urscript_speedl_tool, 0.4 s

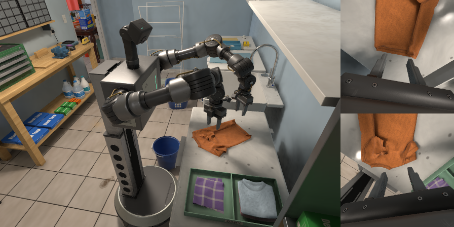R 203 694 846, 0 100 0, 68 0 -73, 49. L 386 704 976, 0 100 -1, -39 1 92, 47. Base. Camera 1713, -3 58 81, 100 4 0

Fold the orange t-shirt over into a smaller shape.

speedl(in_tool([-0.003, 0.018, 0.026, 0.01, 0.00, -0.69]), a=5) # right
rq_move(146) # right
speedl(in_tool([-0.007, -0.027, 0.032, 0.00, 0.00, 0.00]), a=5) # left
rq_move(151) # left
set_base([0.000, 0.000, 0.000])
